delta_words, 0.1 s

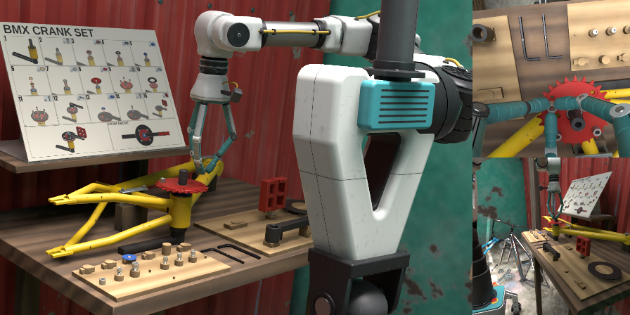R -30 361 1485, 1 100 0, -98 0 -18, 8, tips 0 -9 199, 9 6 199, -11 6 199. Base. Camera 531, 2 22 98, 99 -11 0

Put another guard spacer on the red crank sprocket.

R down 2 near 1 tipaway 0 close 8t500503499i496497498m505498498 B500500500
